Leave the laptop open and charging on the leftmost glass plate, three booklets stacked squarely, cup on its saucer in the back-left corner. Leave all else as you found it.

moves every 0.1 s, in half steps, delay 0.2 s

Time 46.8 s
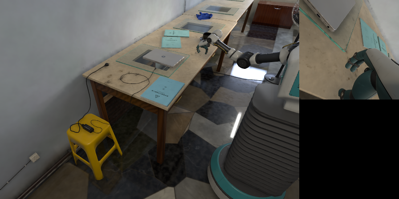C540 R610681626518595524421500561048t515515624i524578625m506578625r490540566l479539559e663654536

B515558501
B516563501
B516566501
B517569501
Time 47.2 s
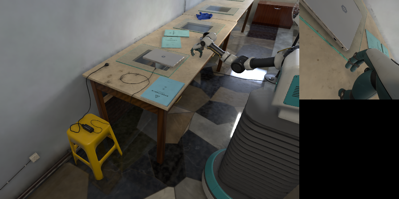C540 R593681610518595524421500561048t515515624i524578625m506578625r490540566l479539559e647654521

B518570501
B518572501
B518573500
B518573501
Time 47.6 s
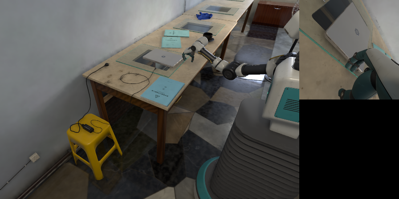C540 R572681589518595524420500560048t515515624i524578625m506578625r490540566l479539559e625654500

B519573501
B518570501
B517568500
B516566501
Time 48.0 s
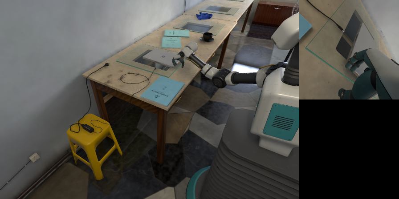C540 R545681564518595524420500560048t515515624i524578625m506578625r490540566l479539559e597654473

B516564501
B515560501
B514555500
B513551500
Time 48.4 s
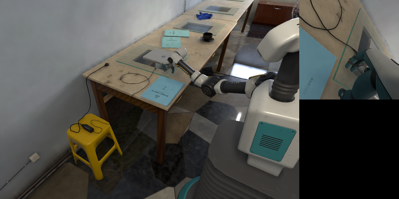C540 R527681546518595524420500560048t515515624i524578625m506578625r490540566l479539559e582654458

B511545500
B509539501
B508534501
B507527500
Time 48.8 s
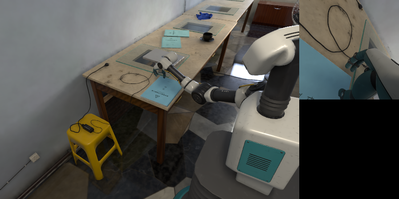C540 R511681530518595524420500560048t515515624i524578625m506578625r490540566l479539559e566654442

B506520500
B504513500
B501507500
B501502500
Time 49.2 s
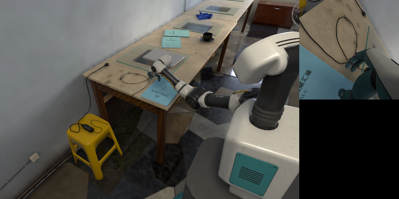C540 R502681522518595524420500560048t515515624i524578625m506578625r490540566l479539559e557654433

B504500500
B509499500
B513499500
B517500500
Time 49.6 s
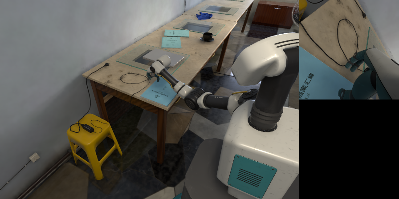C540 R501681521518595524420500560048t515515624i524578625m506578625r490540566l479539559e555654433

B521500500
B524500500
B528499500
B532499500
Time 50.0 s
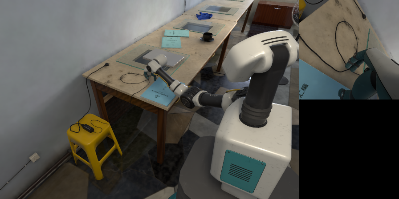C540 R494681524518595524420500560048t515515624i524578625m506578625r490540566l479539559e549654436

B535499500
B537499500
B540499500
B543499500
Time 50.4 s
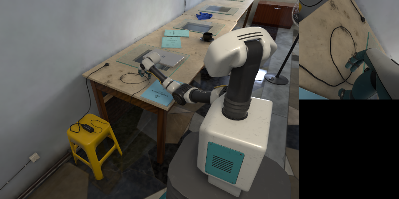C540 R482681533518595524420500560048t515515624i524578625m506578625r490540566l479539559e535654445

B545499500
B547498500
B549498500
B550498500
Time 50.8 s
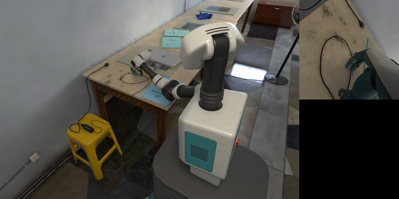C540 R467681542518595524420500560048t515515624i524578625m506578625r490540566l479539559e519654455

B551499501
B552499501
B553499500
B552498499
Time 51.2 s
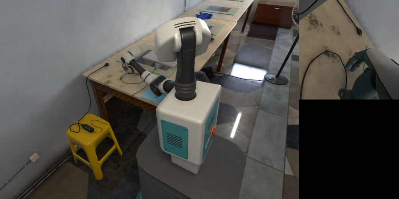C540 R451681553518595524420500560048t515515624i524578625m506578625r490540566l479539559e506654464

B551498500
B550499500
B550499500
B549499500
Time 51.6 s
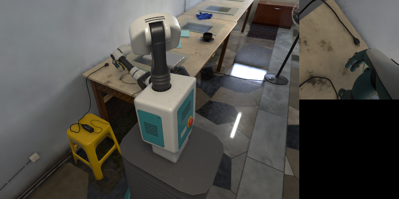C540 R431681566518595524420500560048t515515624i524578625m506578625r490540566l479539559e483654479

B547498501
B545498500
B543499500
B540499500
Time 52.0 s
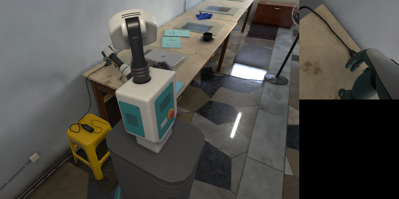C540 R413681577518595524420500560048t515515624i524578625m506578625r490540566l479539559e466654490

B538499500
B534499500
B531499500
B527499500
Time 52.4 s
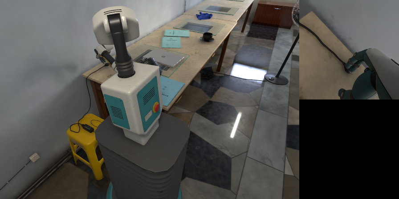C540 R399681586518595524420500560048t515515624i524578625m506578625r490540566l479539559e453654499

B523499500
B520500500
B516500500
B512500500
